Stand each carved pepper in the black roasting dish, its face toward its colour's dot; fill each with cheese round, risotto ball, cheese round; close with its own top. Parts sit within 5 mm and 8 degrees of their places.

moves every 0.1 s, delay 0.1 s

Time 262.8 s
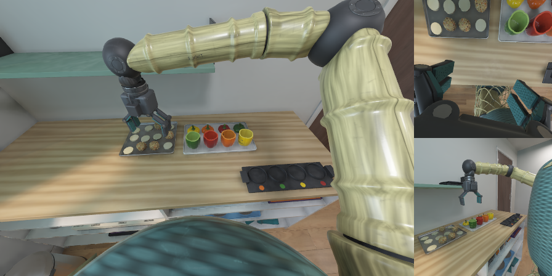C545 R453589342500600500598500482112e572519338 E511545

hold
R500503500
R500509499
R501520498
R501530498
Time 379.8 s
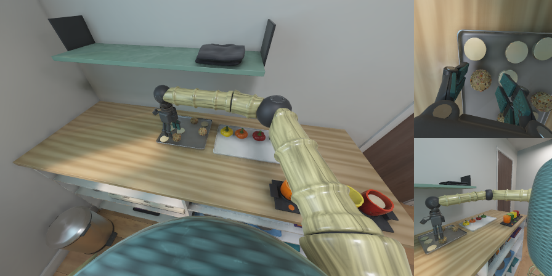C545 R452642399500600500544500590068e563577354 E511545

R502513500e502510500
R501514500
R500512499
R500507500
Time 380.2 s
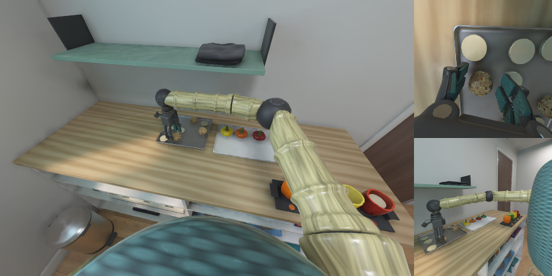C545 R453647399500600500544500590068e564580354 E511545

hold
R500501500
R500500500500500501478
hold
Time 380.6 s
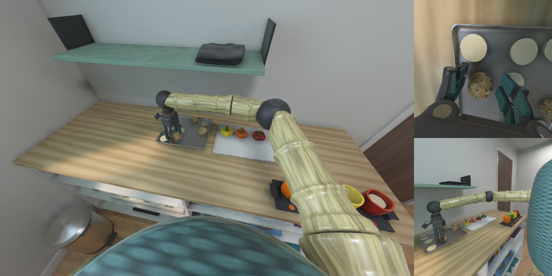C545 R453648399500600500544500590068e564581354 E511545

R500500500500500500500
hold
hold
hold
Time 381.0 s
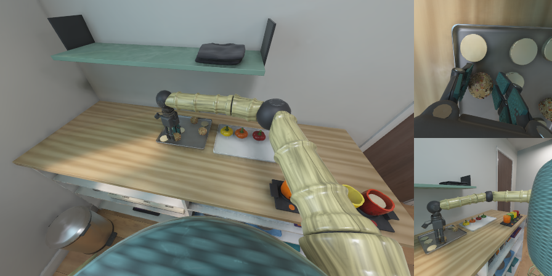C545 R453648399500600500544500590051e564581354 E511545

R500494499500500500494
R501486499e502496500
R505479498
R512477496
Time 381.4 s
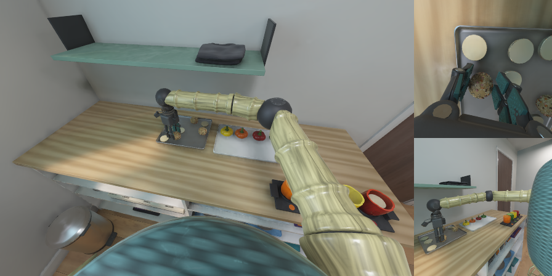C545 R453645398500600500544500590050e564580354 E511545

R528483492e531491497
R545492488e546497495
R557497485e557496491
R561498482e562498487
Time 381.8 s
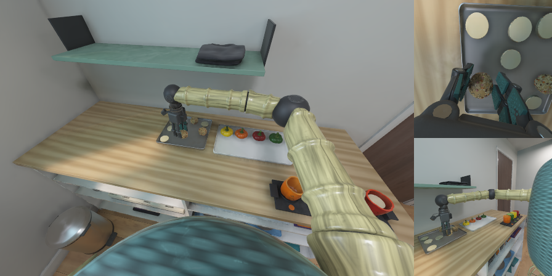C545 R468639394500600501544499590050e577576353 E511545

R561499481e561501484
R563499482e561497480
R564500482e559497477
R563499482e558500474
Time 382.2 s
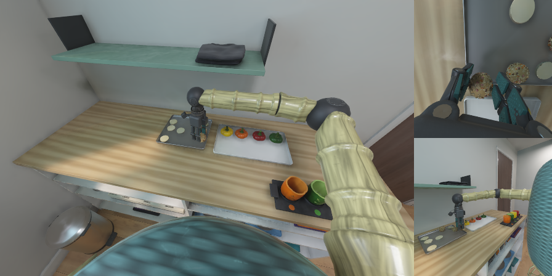C545 R495638387500600501544499590050e604575346 E511545

R563499482e556499471
R562500483e555500468
R563500483e552499465
R563499482e552498461
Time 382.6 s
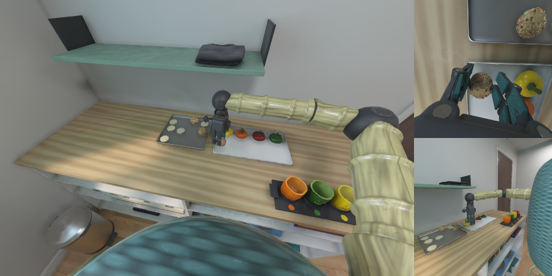C545 R522639379499600501544499590050e629576333 E511545

R563499481e550500458
R563498482e547499456
R563500482e544502454
R563497482e543501450
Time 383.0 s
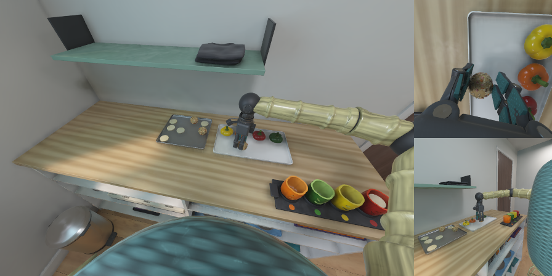C545 R549638372500600501544499590050e652574315 E511545

R563494482e540499448
R562489482e536498447
R560487481e532496446
R559488479e529497445
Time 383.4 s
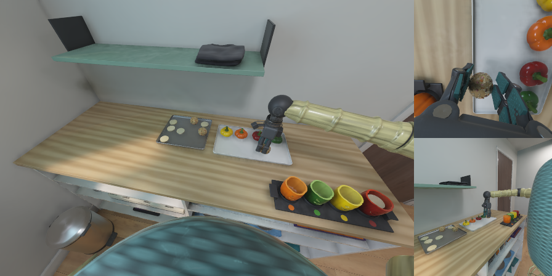C545 R577635364499600501544499590050e669574292 E511545

R558486475e527499442
R556487471e524499440
R554488466e520502439
R550486463e517503438
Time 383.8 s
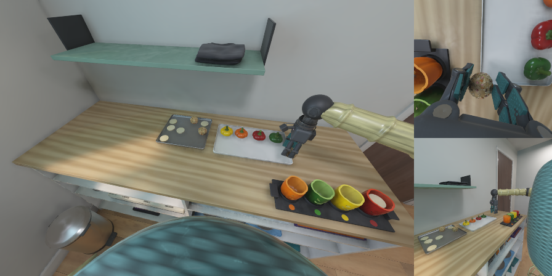C545 R602629352500600501544499590050e682574266 E511545

R546487458
R542487455499501500500
R537490454
R532492454
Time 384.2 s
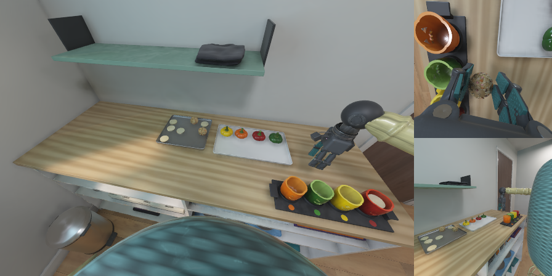C545 R622624334499600501544499590050e688576237 E511545

R526496455
R522498458
R518500462
R515503468
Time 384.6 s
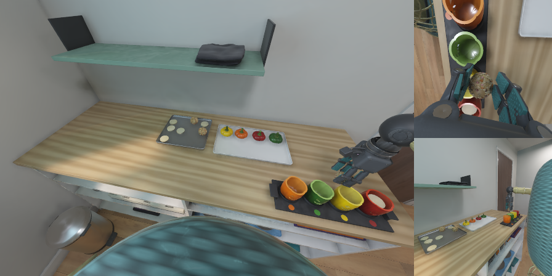C545 R633623315500600501544499590050e688579211 E511545

R511509477
R506515486
R503517493
R501516497
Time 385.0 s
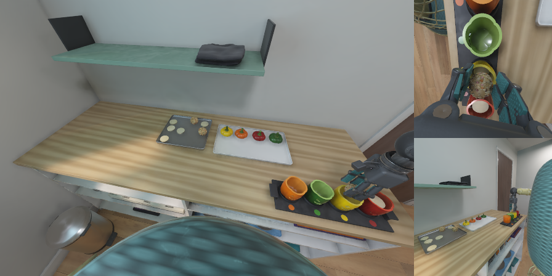C545 R638628306500600501544500590050e686582197 E511545

R500512499
R499507500
R499503501
hold
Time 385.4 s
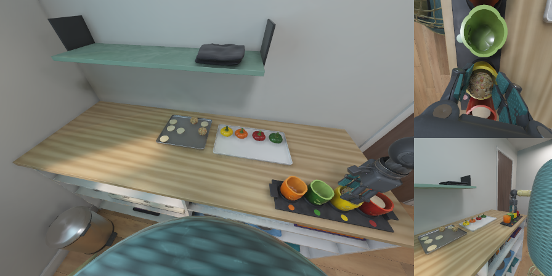C545 R638633305500600500544500590050e686583195 E511545

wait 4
R499499500
hold
hold
R499499500500500500540
R499499500500500500540
R499499500500500500540
R499500500500500500540
R499500500500500500540
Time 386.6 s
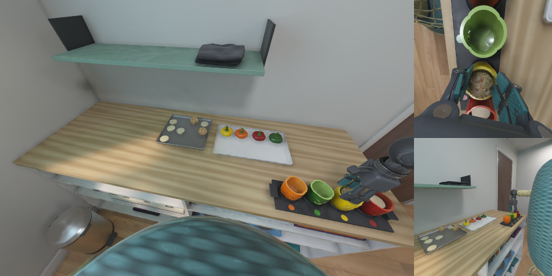C545 R638633306500600500544500590050e686583196 E511545

R499499500500500500540
R499499500500500499540
R500500500500500499526
hold
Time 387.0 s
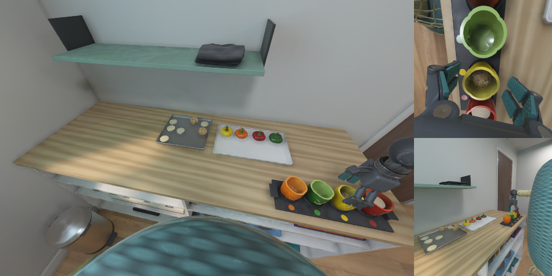C545 R637633306500600501544500590102e686582196 E511545

hold
R499499500
hold
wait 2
R496495502
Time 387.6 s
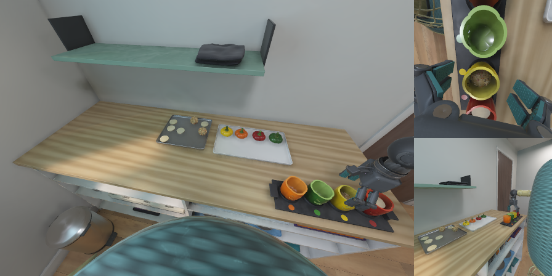C545 R638633306500600500544499590111e686583196 E511545

R491490506
R480488512500499500500
R468490518500498500460
R458494525499498500460
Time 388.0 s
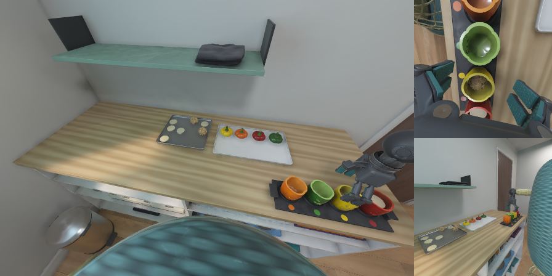C545 R631629309500600501544499590111e687581201 E511545

R450498530499497500460
R446499532500497500466e503492569
R445499532501497501500
R445500532500497501500
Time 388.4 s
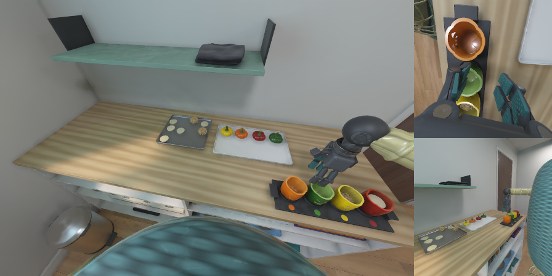C545 R610628322501600500540500592059e689576228 E511545

R445500533500497500500
R444502533501497500500e483492573
R445503532501497501500e478496570
R446505531500497501500e475498568
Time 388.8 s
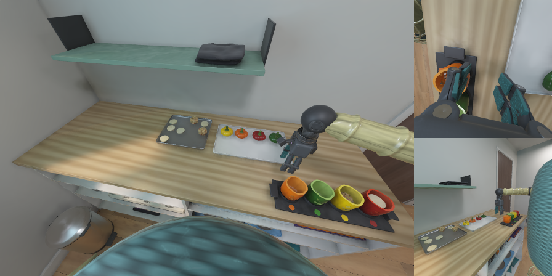C545 R586628336501600500536500593059e683572261 E511545

R446507532500497501500e472498565
R446509532501497500500e466499564
R446509532501497500500e463502561
R446508532501497501500e460502557
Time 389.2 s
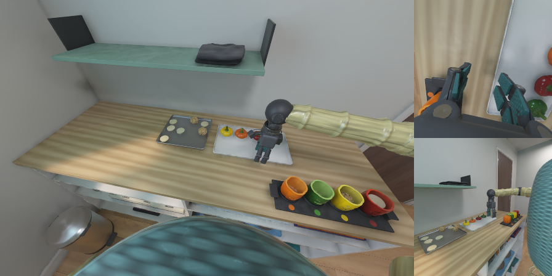C545 R562632350501600499531500595059e670571291 E511545

R446508533501497501500e457500554
R446508533501497501500e456503550
R446508532501497500500e454504547
R447508532501497500500e453504543
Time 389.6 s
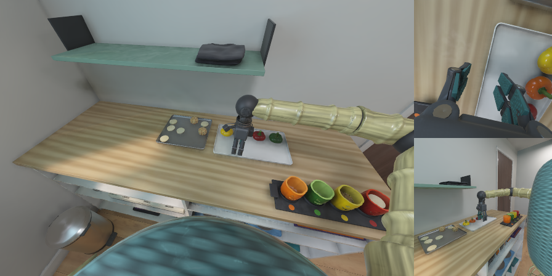C545 R538635363500600499527501596059e651572315 E511545

R446508533501497501500e451506540
R446506533501497501500e451504536
R446505533501497500500e447502534
R446503533501497500500e446504531
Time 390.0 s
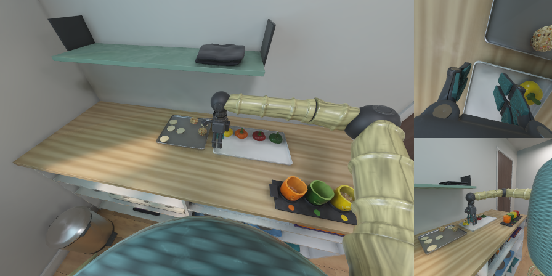C545 R515638377500600499522501597059e629573333 E511545

R446502533501497501500e447504527
R447502533501497501500e445501524
R447502533501497500500e444502521
R447502534501497500500e443503518
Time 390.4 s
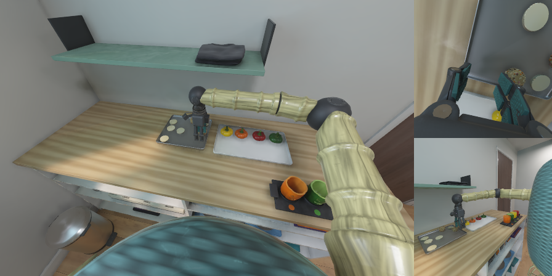C545 R491639391500600499518501598059e605574346 E511545

R447502533e440505516
R448503532502498500500e441504512
R451504531502497501500e443505509
R456504529501497501500e446506506
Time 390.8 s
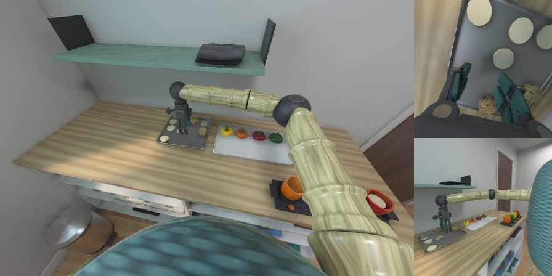C545 R467640405501600499514501599059e578576353 E511545

R460503527501498500500e450505502
R466504523502498500500e455505501
R471503519502498500500e462505499
R478501516
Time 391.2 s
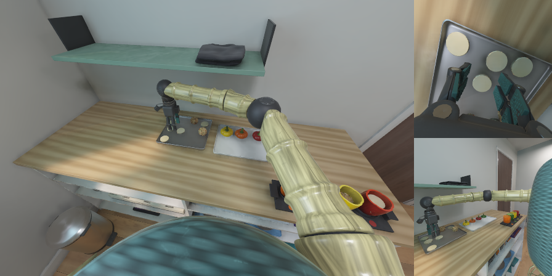C545 R450643415501600499511501599059e555580354 E511545

R483502512501499501500
R489500510
R493500506
R497500503
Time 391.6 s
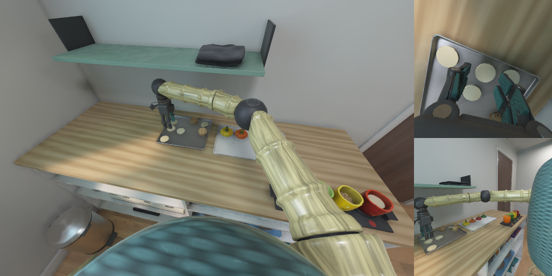C545 R443643420500600500509500600059e543580353 E511545

hold
hold
hold
hold
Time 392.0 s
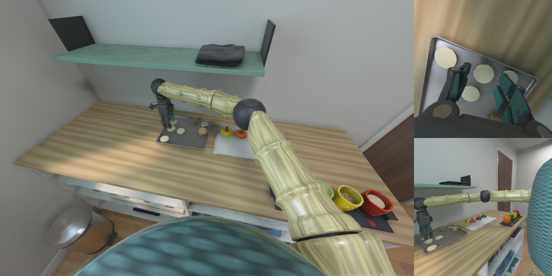C545 R442643420500600500509500600059e542580353 E511545

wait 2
R501501499
hold
R500500500
hold
